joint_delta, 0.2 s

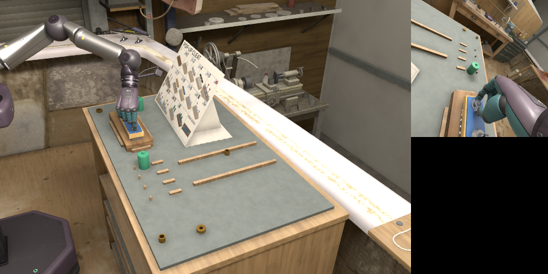R joints -8 69 -68 68 26 64 74, 556 -346 92, 1 -1 -100, -44 -90 1, 3, tips 6 34 123, 17 58 126, 6 45 63, -10 43 56, -22 42 51. Torso joints 706. Base. Camera 276 -1570 792, 36 78 -52, 91 -42 0

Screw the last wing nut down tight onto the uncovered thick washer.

R493488507521498473466497t513514496i501486495r500500500l500500500 B500500500
